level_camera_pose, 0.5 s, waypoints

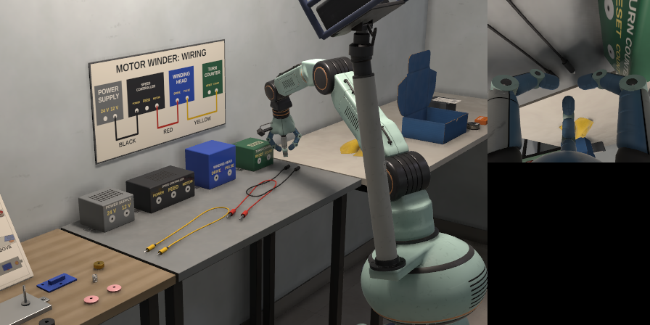R 147 747 2436, 12 96 23, 1 -24 97, 28, tips 0 -22 133, 19 11 133, -19 11 133. Base. Camera 1616, 0 31 95, 100 0 0
R537687859512596523501476597028t500500500i500500500m500500500 B500500500

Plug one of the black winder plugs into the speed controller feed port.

R537704859512596523500476597028
